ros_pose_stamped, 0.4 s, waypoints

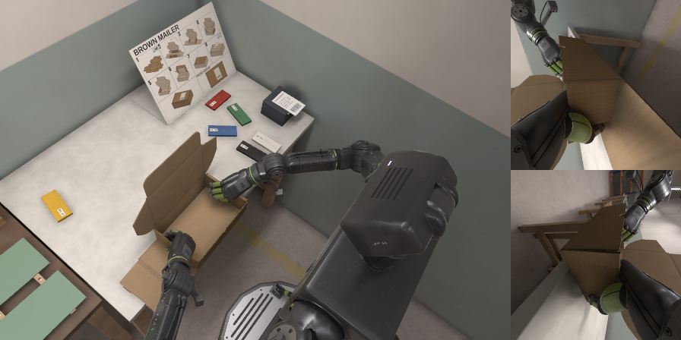R 476 -128 831, 71 3 -71, -3 100 0, 9, tips 15 38 124, 21 61 125, 4 62 125, -13 62 121, -28 64 109. L 461 118 821, 70 6 -71, -4 100 4, 0, tips 17 -39 124, 24 -51 124, 4 -51 126, -12 -51 121, -27 -50 109. Base. Camera 122 365 1883, 24 -50 -83, -80 -59 13
right_pose: {position: {x: 0.4756, y: -0.1279, z: 0.8309}, orientation: {x: -0.015, y: 0.924, z: 0.008, w: 0.383}}
right_gripper: {position: 0.0089}
right_thumb: {thumb_x: 0.0150, thumb_y: 0.0375, thumb_z: 0.1239}
right_index: {index_x: 0.0212, index_y: 0.0609, index_z: 0.1248}
right_middle: {middle_x: 0.0042, middle_y: 0.0620, middle_z: 0.1248}
right_ring: {ring_x: -0.0127, ring_y: 0.0620, ring_z: 0.1214}
right_little: {little_x: -0.0277, little_y: 0.0636, little_z: 0.1090}
left_pose: {position: {x: 0.4611, y: 0.1179, z: 0.8212}, orientation: {x: -0.011, y: 0.926, z: 0.026, w: 0.377}}
left_gripper: {position: 0.0000}
left_thumb: {thumb_x: 0.0172, thumb_y: -0.0389, thumb_z: 0.1240}
left_index: {index_x: 0.0237, index_y: -0.0505, index_z: 0.1237}
left_middle: {middle_x: 0.0041, middle_y: -0.0511, middle_z: 0.1255}
left_ring: {ring_x: -0.0119, ring_y: -0.0510, ring_z: 0.1208}
left_little: {little_x: -0.0271, little_y: -0.0502, little_z: 0.1087}
base: {forward: 0.0000, left: 0.0000, turn_left: 0.000}

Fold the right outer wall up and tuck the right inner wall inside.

right_pose: {position: {x: 0.4748, y: -0.1291, z: 0.8156}, orientation: {x: -0.018, y: 0.920, z: 0.005, w: 0.390}}
right_gripper: {position: 0.0313}
right_thumb: {thumb_x: 0.0149, thumb_y: 0.0233, thumb_z: 0.1238}
right_index: {index_x: 0.0212, index_y: 0.0687, index_z: 0.1248}
right_middle: {middle_x: 0.0042, middle_y: 0.0682, middle_z: 0.1248}
right_ring: {ring_x: -0.0127, ring_y: 0.0699, ring_z: 0.1214}
right_little: {little_x: -0.0276, little_y: 0.0716, little_z: 0.1090}
left_pose: {position: {x: 0.4585, y: 0.1217, z: 0.8108}, orientation: {x: -0.011, y: 0.928, z: 0.029, w: 0.370}}
left_thumb: {thumb_x: 0.0194, thumb_y: -0.0706, thumb_z: 0.1078}
left_index: {index_x: 0.0199, index_y: -0.0375, index_z: 0.1173}
left_middle: {middle_x: 0.0048, middle_y: -0.0417, middle_z: 0.1205}
left_ring: {ring_x: -0.0115, ring_y: -0.0483, ring_z: 0.1196}
left_little: {little_x: -0.0269, little_y: -0.0494, little_z: 0.1084}
base: {forward: -0.0001, left: 0.0001, turn_left: 0.000}
